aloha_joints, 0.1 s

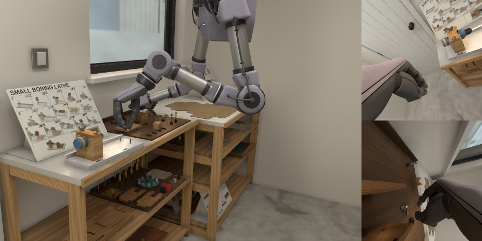R joints -1 14 68 -39 -96 75, 268 -527 59, -58 -23 -78, 14 -97 19, 4, tips 15 33 124, 22 59 125, 5 43 74, -11 40 66, -27 38 59. L joints -20 10 135 0 -80 0, 346 322 213, -3 16 -99, -100 5 4, 0, tips 15 -41 124, 21 -51 125, 5 -50 125, -11 -51 122, -29 -52 109. Torso joints 787. Base. Camera 252 1329 493, -7 -97 -25, -100 6 4
[-0.350, 0.176, 2.359, 0.002, -1.397, 0.002, 0.00, 0.015, -0.041, 0.124, 0.021, -0.051, 0.125, 0.005, -0.050, 0.125, -0.011, -0.051, 0.122, -0.029, -0.052, 0.109, -0.011, 0.245, 1.187, -0.680, -1.668, 1.315, 0.04, 0.015, 0.033, 0.124, 0.022, 0.059, 0.125, 0.005, 0.043, 0.074, -0.011, 0.040, 0.066, -0.027, 0.038, 0.059, 0.787, 0.000, 0.000, 0.000]

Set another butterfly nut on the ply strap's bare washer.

[-0.350, 0.175, 2.360, 0.002, -1.396, 0.001, 0.00, 0.015, -0.044, 0.122, 0.021, -0.049, 0.125, 0.005, -0.049, 0.125, -0.011, -0.051, 0.122, -0.029, -0.052, 0.109, -0.156, 0.226, 1.322, -0.807, -1.475, 1.178, 0.00, 0.015, 0.032, 0.124, 0.022, 0.060, 0.125, 0.005, 0.043, 0.075, -0.011, 0.040, 0.067, -0.027, 0.038, 0.060, 0.787, 0.000, 0.000, 0.000]
